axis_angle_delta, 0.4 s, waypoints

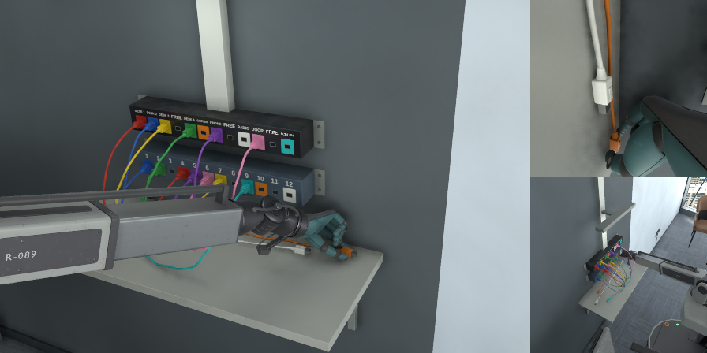R 844 -354 12, 14 -76 -64, 98 19 0, 7, tips 14 30 122, 15 67 123, 7 37 87, -9 31 78, -18 33 70. Base. Camera -254 -810 820, 76 45 -46, 49 -87 -5

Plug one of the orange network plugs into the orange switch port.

position: -0.1 0.0 0.0; rotation: 0.12 0.03 -0.99 3.4; gripper: 1.0; thumb: 0.1 -0.3 0.0; index: 0.0 -0.1 0.0; middle: 0.0 0.0 -0.1; ring: 0.0 0.0 -0.1; little: 0.0 0.0 0.0
base: 0.0 0.0 0.0
